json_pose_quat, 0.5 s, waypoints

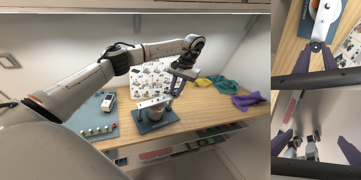R 360 -280 1129, 0 0 -100, -43 -90 0, 128. L 583 68 1017, 0 0 -100, 22 98 0, 29. Base. Head 33 40. Camera 141 47 1363, 64 42 -64, 54 -84 0
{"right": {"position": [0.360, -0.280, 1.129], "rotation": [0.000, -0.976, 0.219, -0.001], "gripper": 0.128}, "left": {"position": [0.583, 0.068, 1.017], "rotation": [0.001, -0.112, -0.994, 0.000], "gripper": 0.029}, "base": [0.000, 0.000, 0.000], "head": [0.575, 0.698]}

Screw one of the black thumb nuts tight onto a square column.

{"left": {"position": [0.582, 0.066, 1.016], "rotation": [0.002, -0.620, -0.785, 0.000], "gripper": 0.000}}
